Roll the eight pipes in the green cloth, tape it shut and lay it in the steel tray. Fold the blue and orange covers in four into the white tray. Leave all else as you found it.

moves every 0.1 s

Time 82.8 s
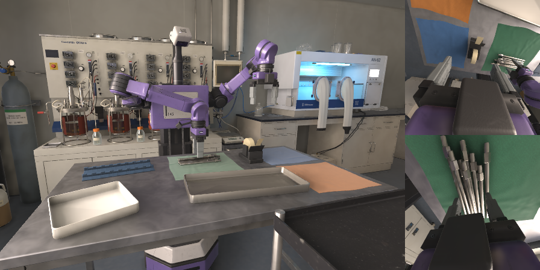C512 R493577496500600500528500404058e414497487 L565517490500600500404500472094e575467574

R501497499500500500511
R501498499
R501499499500500500511
R502500499
R502500499500500500511
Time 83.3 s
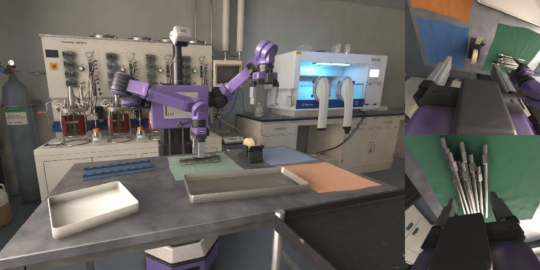C512 R494576495500600500528500404080e414497488 L565517490500600500404500472094e575467574

hold
R501501500500500500503
R500503500
R500506500
R500508500
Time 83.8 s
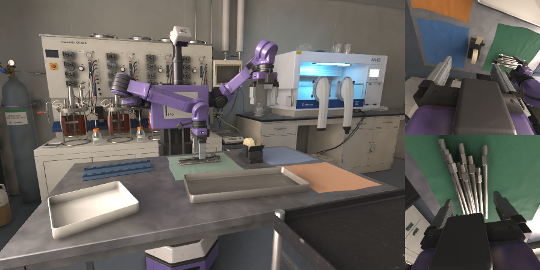C512 R494578495500600500528500404094e415497487 L565517490500600500404500472094e575467574

R500510500e500509498
R500511500
R500511500
R500509500
R500506500
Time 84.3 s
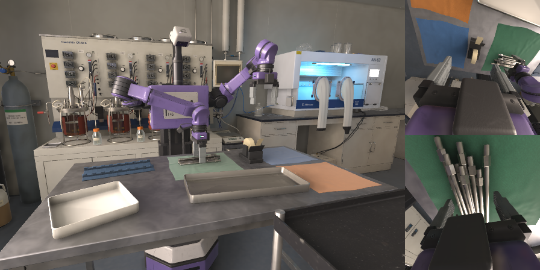C512 R494582495500600500528500404094e415500487 L565517490500600500404500472094e575468574

R500503500
hold
hold
hold
R500500499500500500495
R500500498
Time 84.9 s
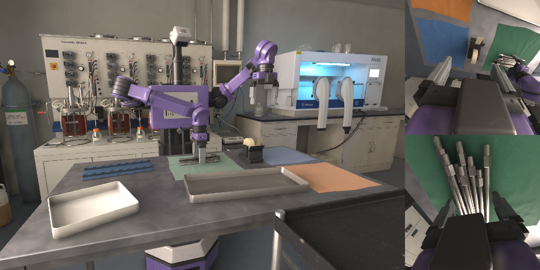C512 R495583495500600500528500404089e415501487 L565517490500600500404500472094e575468574

R500500497500500500496
R500500497
R501500497500500499496
R501500497
R501500497499500500496
